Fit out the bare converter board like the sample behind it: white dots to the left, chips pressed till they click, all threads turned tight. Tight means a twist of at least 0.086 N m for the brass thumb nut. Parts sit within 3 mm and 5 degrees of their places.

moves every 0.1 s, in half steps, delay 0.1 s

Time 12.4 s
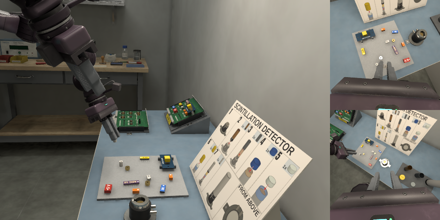C519 R462535382536587534569500427031e390487302 L457591461546588486470500405010e366509519

L456424559500486500500
L449434567501486498500
L444448573499486497500
L443462575498484499500e436474542
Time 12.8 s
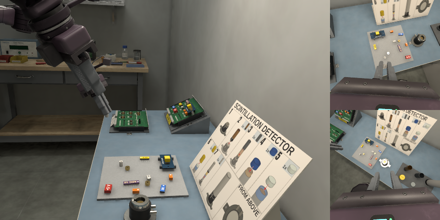C519 R462535382536587534569500427031e390487302 L447575475549587491480501402010e353503530

L449478567500486500500
L460492550500488500500
L478500526
hold
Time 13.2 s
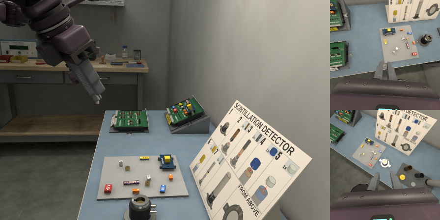C519 R461534382536587534569500427031e390487302 L437571488550586495490500400010e343500536

hold
hold
hold
hold
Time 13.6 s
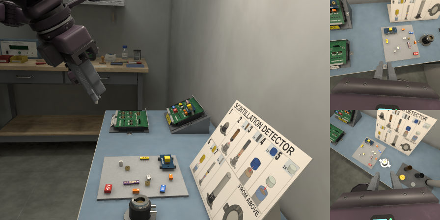C519 R462535382536587534569500427031e390487302 L437572488550587495490500400010e343500536

hold
L498498499
hold
hold
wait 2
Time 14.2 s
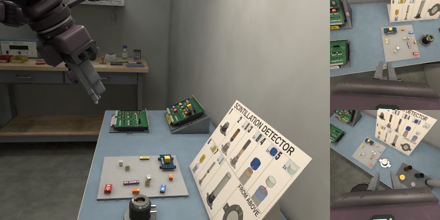C519 R462535382536587534569500427031e390487302 L437572488550587495490500400010e343500536

B504501502
B511502505
B520503508
B527504511
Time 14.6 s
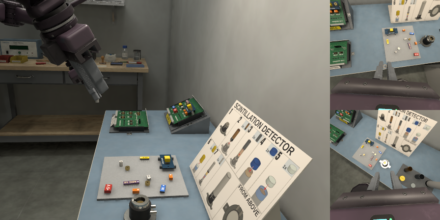C519 R465534385536587535570500428031e396487305 L439571491550586496491500400010e346500538

B533505514
B538505516
B542506518
B544507519
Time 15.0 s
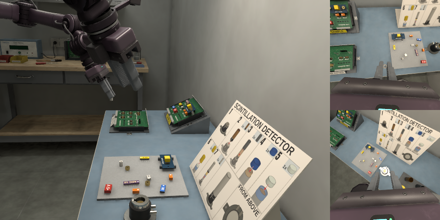C519 R483535399534587536573500432031e417487315 L452572504550587498496500400010e355500545

B545507519
B545507519
B543507519
B540506518
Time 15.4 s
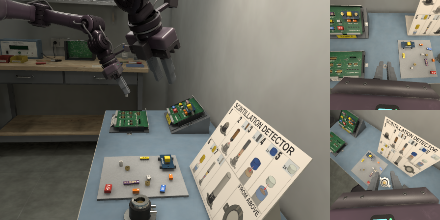C519 R502535417532587538577500436031e440487329 L465572519550587501502500400010e365500555

B535505515
B529505512
B523504510
B516502507
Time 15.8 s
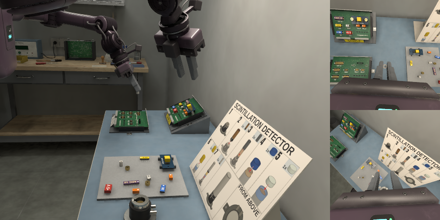C519 R514535430530587539580500439031e456487339 L473572531550587503506500400010e371500563

B508501503
hold
hold
hold
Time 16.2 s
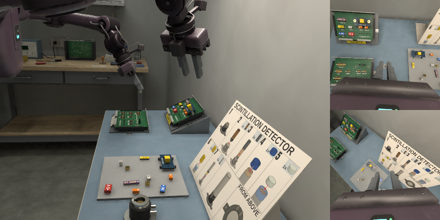C519 R515534431530587540580500440031e458487341 L473572532550586503507500400010e372500564

hold
hold
L493508524
L483518547499498502500
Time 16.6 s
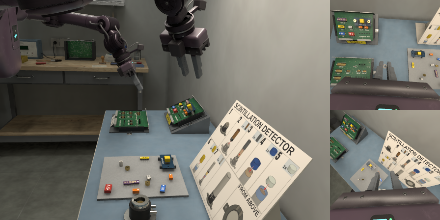C519 R516535431530587540580500440031e458487341 L473572534550587504507500400010e372500564

R494496498 L475538560499496502500
L474558564502496501500
L476574561501496503500
L482580553
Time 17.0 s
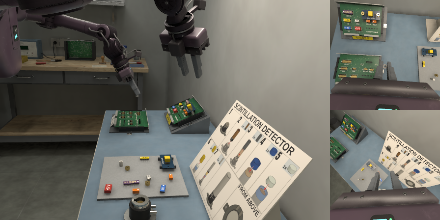C519 R515534431530587540580500440031e458487341 L468585548548588505510500400010e365503565

L487586542499498502500
L488588533
L490574519502498501500
L491554511
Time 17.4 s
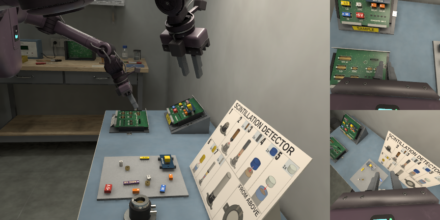C519 R516535432530587539580500440031e458487341 L466603555546588505511500401010e366509564

L496528502500498500500
hold
hold
L498496499
hold
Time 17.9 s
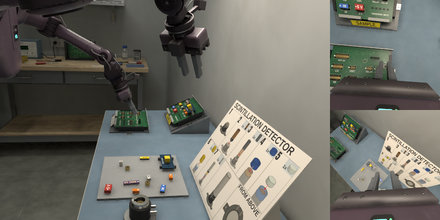C519 R515534431530587540580500440031e458487341 L466607556546588505512500401010e367510563

hold
hold
hold
L499498497
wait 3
L507506500
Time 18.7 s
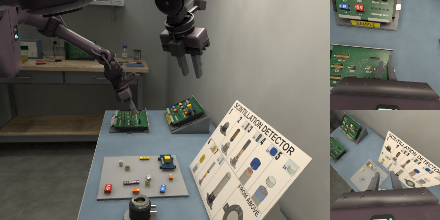C519 R515534431530587540580500440031e458487341 L466607556546588505512500401010e367510563

L516512501
L513516499503500499500e526508493
L506514499e518506495
L501510498e512506496
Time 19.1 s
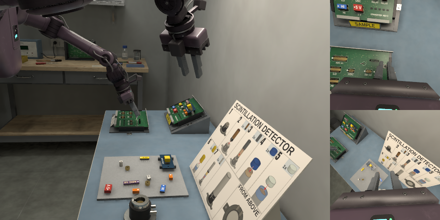C519 R516534432530587540580500440031e458487341 L469610556546588506512501401010e371512562

L497508501e509506497
L496508499e509506497
L497512498e509506497
L498516499
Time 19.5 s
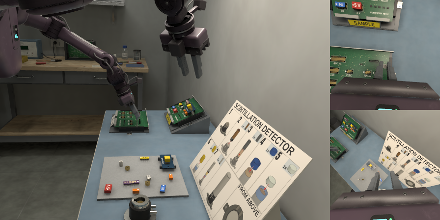C519 R515534431530587540580500440031e458487341 L469613556547588506512501401010e372512562

L500520500
L498522499
L497522498
L498516499
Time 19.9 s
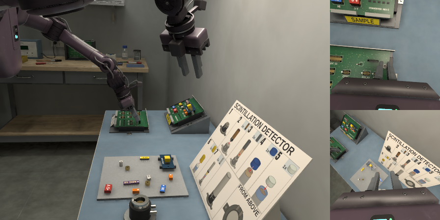C519 R516534431530587540580500440031e458487341 L469617556546588506512501401010e373515561

L498512499
L498508499
hold
hold
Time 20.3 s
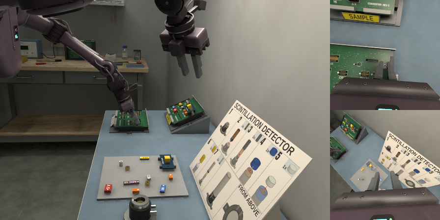C519 R515534431530587540580500440031e458487341 L469620556547588506512501401010e374516560

hold
hold
L498502499500500500510
L498502499500500500507
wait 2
L497498501
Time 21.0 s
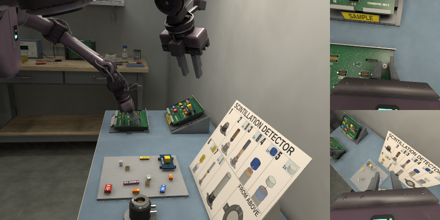C519 R515535431530587540580500440031e458487341 L469620556547588506512501401020e374516560

hold
L497492498
L498482499
L500464500
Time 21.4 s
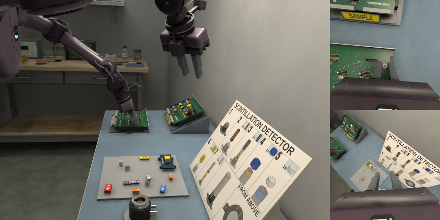C519 R515534431530587540580500440031e458487341 L469620556547588506512501401017e373515561

L498444499
L498442492500508500519
L498458482500522500500
L496474466499532502500
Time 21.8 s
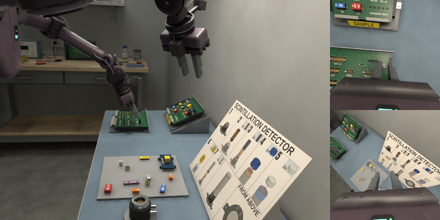C519 R515534431530587540580500440031e458487341 L469609555547588504507501400017e370510563

L495484449499536502500
L495488432500536500500
L492490418500536500500
L491490405500536500500
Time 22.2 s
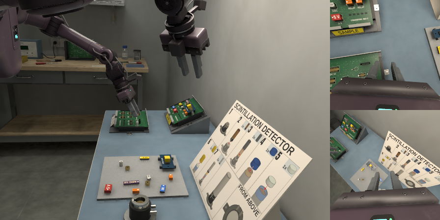C519 R516535432530587539580500440031e458487341 L468606543546588491480501402036e370509563

L490492395500536500500
L488494391500536500500e534500492
L489496390500534500500
L489498390500532500500
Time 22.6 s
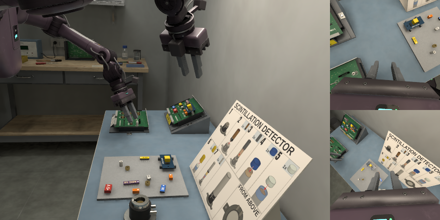C519 R515534431530587540580500440031e458487341 L466604520542589479454501411036e376509561

L488502389499532502500
L488502389499530502500
L488502391500530500500
L488504391500530500500
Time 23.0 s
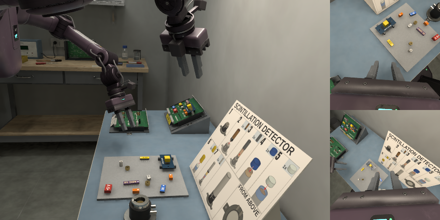C519 R516535431530587540580500440031e458487341 L464605495535589470434500425036e386513557

L486506390500530500500
L486506390500530500500
L488506391500530500500e565514452
L487508393500532500500e566510448
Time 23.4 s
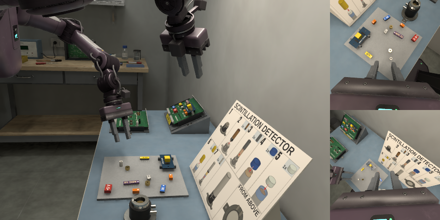C519 R516535431530587540580500440031e458487341 L462606470527589463419500442036e399517548

L486510395500534500500
L486512397500536500500
L486516402500536500500
L486518412500536500500
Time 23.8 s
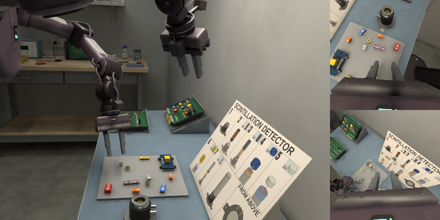C519 R516535431530587540580500440031e458487341 L459609447516589458406500466036e413520534

L488518425500536500500
L490516443500532500500
L491514463500526500500
L494508479498516499500
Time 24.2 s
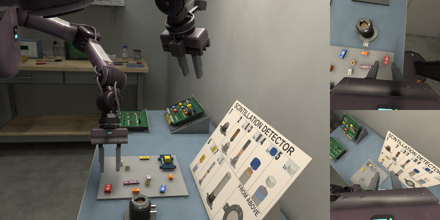C519 R516535431530587540580500440031e458487341 L457614432504589455400500491036e420521521

L496502495498506499500
hold
hold
L497498501500500500500
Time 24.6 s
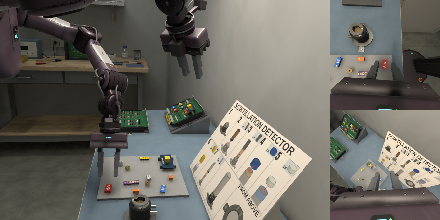C519 R516534431530587540580500440031e459487341 L457615430502589454400500496036e420521520

L499508497
L499524494
L497534493
L496536495500498500500
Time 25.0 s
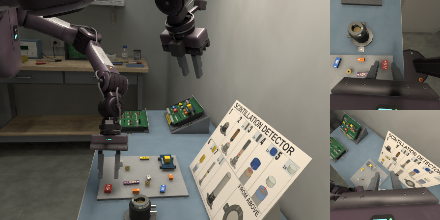C519 R516535431530587540580500440031e458487341 L457618429502589455400500496036e420524518

L497530498
L496522502
L498512503
L497504501
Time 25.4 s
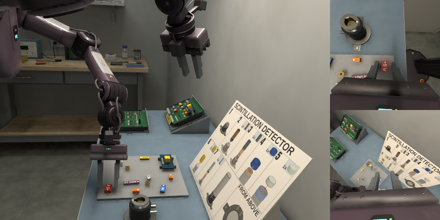C519 R516535431530587540580500440031e458487341 L457625429502589455400500495036e420526516

hold
hold
L497498501500500500464
hold
hold
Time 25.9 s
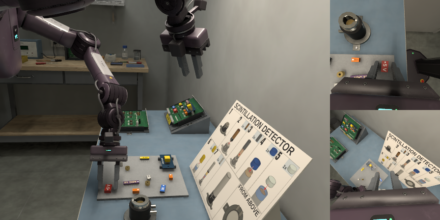C519 R516535431530587540580500440031e459487341 L457625428502589455400500495036e420527516

L499498502
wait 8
L496500502
hold
hold
L496490502
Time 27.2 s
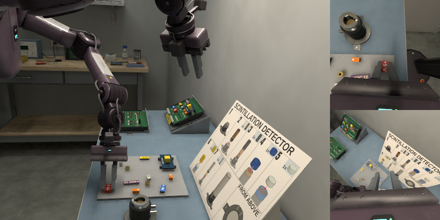C519 R516535431530587540580500440031e458487341 L457625429502589454400500495018e420526516

L496478502
L499462502500498500500
L499454504500492500500
L499464509500480500500
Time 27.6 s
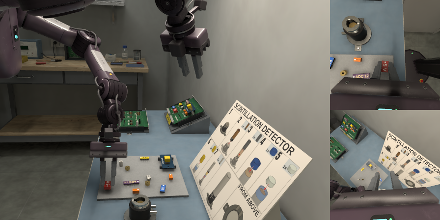C519 R516535431530587540580500440031e458487341 L457619429503589455400500494018e420523519

L501476513500470500500
L499484519500464500500
L501486524500462500500
L499488531500464500500
